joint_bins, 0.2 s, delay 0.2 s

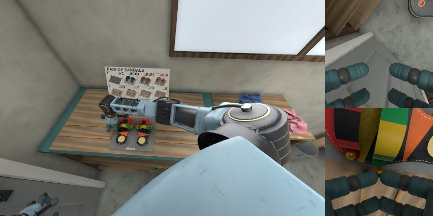R joints 50 3 -57 46 47 -70 -115, 572 -37 911, 11 18 -98, -85 53 0, 2, tips 19 -9 109, 19 9 109, -19 6 109, -19 -6 109. L joints -19 8 13 128 13 -101 -6, 343 316 961, 17 0 -98, -98 0 -17, 22, tips 19 19 109, 19 -19 109, -19 -19 109, -19 19 109. Torso joints 873. Base. Head -40 53. Camera 110 -47 1565, 46 -39 -80, -64 -77 0

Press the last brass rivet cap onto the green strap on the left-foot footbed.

127 125 127 122 127 133 126 0 128 128 128 128 128 128 128 128 128 128 128 128 128 128 128 128 128 128 128 49 128 128 128 128 128 128 128 128 128 128 128 128 128 128 128 128 128 128
